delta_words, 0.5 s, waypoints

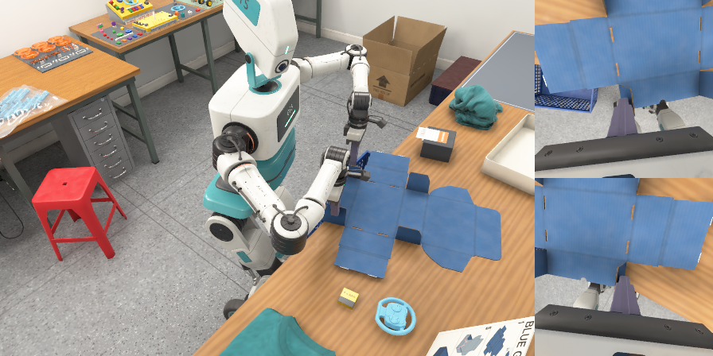R 167 990 914, 5 99 12, -38 13 -92, 0. L 262 991 1151, -4 99 -12, -37 -13 -92, 0. Base. Camera 1058, -4 67 74, 100 6 0

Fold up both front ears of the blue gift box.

R right 17 down 40 away 40 tipaway 2 tipright 1 L left 16 down 40 near 41 tipnear 3 tipleft 1 open 1 B500500500
